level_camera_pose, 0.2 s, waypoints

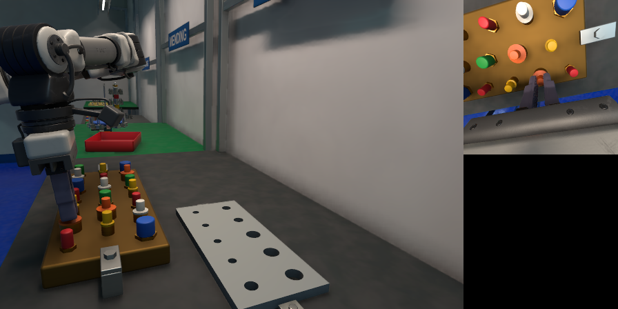R -238 189 421, 10 99 3, 40 -1 -92, 12. Base. Camera 256, 1 23 97, 100 -3 0
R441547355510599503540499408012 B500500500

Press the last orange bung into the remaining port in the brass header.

R441549355509600503540499408026
